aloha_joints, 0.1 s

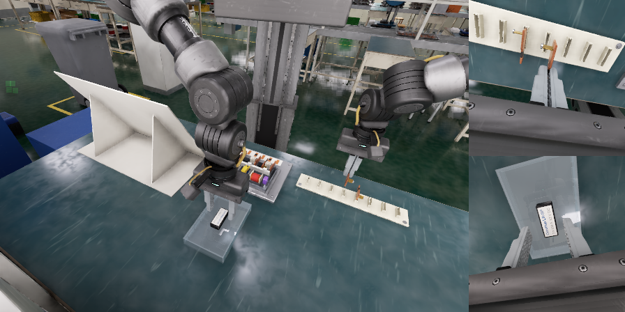R joints 77 -6 -126 65 -54 2 -6, 515 -22 65, 0 0 -100, -15 -99 0, 46. L joints 67 43 -123 125 -56 -41 -26, 279 283 70, 0 0 -100, -19 -98 0, 2. Torso joints 921. Base. Camera 837 92 502, -75 -20 -62, -29 96 3
[1.169, 0.747, -2.139, 2.189, -0.983, -0.711, -0.454, 0.02, 1.349, -0.111, -2.195, 1.128, -0.941, 0.034, -0.097, 0.42, 0.921, 0.000, 0.000, 0.000]

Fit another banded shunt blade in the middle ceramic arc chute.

[1.216, 0.554, -2.163, 2.250, -1.110, -0.712, -0.146, 0.00, 1.347, -0.110, -2.196, 1.125, -0.938, 0.035, -0.100, 0.42, 0.922, 0.000, 0.000, 0.000]
